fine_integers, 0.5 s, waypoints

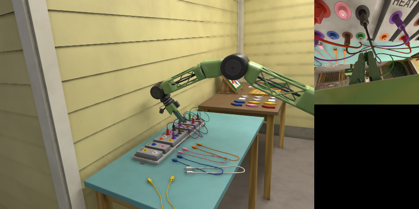R 989 24 921, -51 -21 -83, 38 -92 0, 11. Base. Camera 355 1209 1400, 55 -80 -26, -83 -55 -8
98862,2356,92108,28504,5652,-8585,1056,0,0,0

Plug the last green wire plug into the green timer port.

99432,2000,89713,28496,5653,-8586,0,-1,-2,1
